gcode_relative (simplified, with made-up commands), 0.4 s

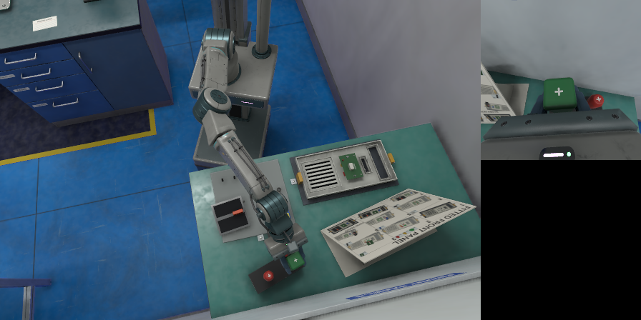R 808 398 223, 55 45 -70, 63 -77 0, 42. Base. Camera 878 271 1176, -36 -10 -93, -19 98 -3

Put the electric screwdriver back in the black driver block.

G91 G1 X0.5 Y0.4 Z-15.2 A0.0 B0.0 C0.0 S29.8
